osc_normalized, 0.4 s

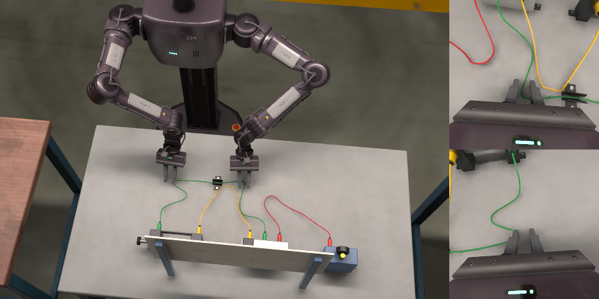R 517 -32 18, 64 -5 -77, -9 -100 0, 22. L 512 265 16, 64 6 -77, 9 -100 0, 22. Base. Camera 1311 287 1954, -44 -5 -90, -10 99 -1

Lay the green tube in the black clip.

[-0.003, -0.003, 0.101, 0.000, 0.000, 0.000, 0.60, 0.003, 0.003, 0.112, 0.000, 0.000, 0.000, 0.60, 0.000, 0.000, 0.000]
